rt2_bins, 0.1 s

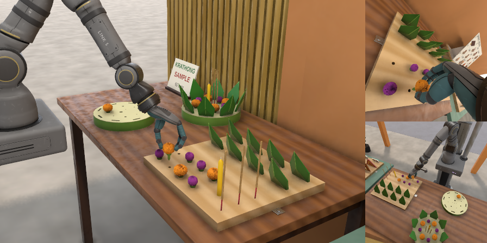R 410 -252 62, -10 -14 -99, 80 -59 0, 28, tips 13 18 104, 17 59 105, 3 60 105. Base. Camera -55 -1094 507, 48 80 -36, 86 -51 0

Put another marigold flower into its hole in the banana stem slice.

0 130 145 133 128 128 134 213 128 128 128 128 128 128 128 128 128 128 128 128
